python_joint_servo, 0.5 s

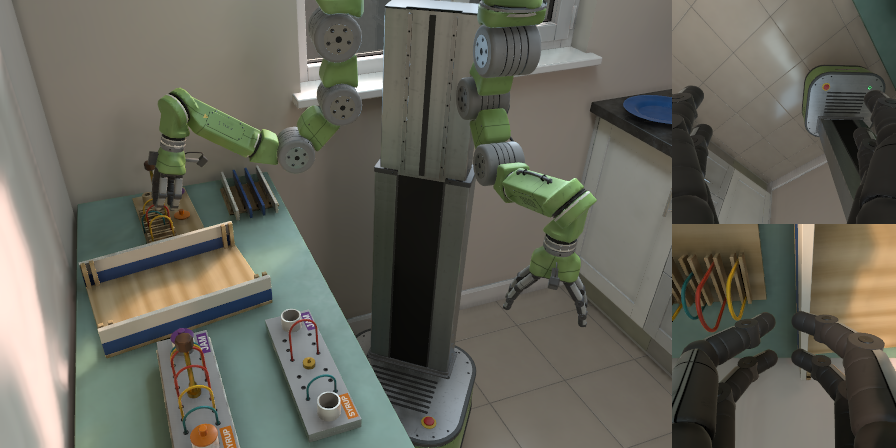R joints 58 -3 34 93 135 137 27, 343 -566 167, 24 -17 -95, 70 72 4, 13, tips 18 -14 146, 18 14 147, -18 14 147, -18 -14 146. L joints 32 -32 70 72 56 -142 114, 370 378 127, 0 0 -100, 0 -100 0, 126, tips 18 74 147, 18 -74 147, -18 -74 147, -18 74 147. Torso joints 835. Base. Camera 1428 335 974, -78 -31 -55, -36 93 -1
right.servo_j([1.017, -0.054, 0.592, 1.623, 2.354, 2.397, 0.476])
right.gripper.move(0.013)
right.move_thumb(0.018, -0.014, 0.146)
right.move_index(0.018, 0.014, 0.147)
right.move_middle(-0.018, 0.014, 0.147)
right.move_ring(-0.018, -0.014, 0.146)
left.servo_j([0.558, -0.560, 1.218, 1.263, 0.973, -2.484, 1.985])
left.gripper.move(0.126)
left.move_thumb(0.018, 0.074, 0.147)
left.move_index(0.018, -0.074, 0.147)
left.move_middle(-0.018, -0.074, 0.147)
left.move_ring(-0.018, 0.074, 0.147)
torso.move(0.835)
base.move(0.000, 0.000, 0.000)

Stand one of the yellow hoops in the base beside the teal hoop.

right.servo_j([1.269, 0.114, 0.514, 1.431, 2.459, 2.275, 0.297])
left.servo_j([0.557, -0.559, 1.217, 1.263, 0.971, -2.484, 1.986])
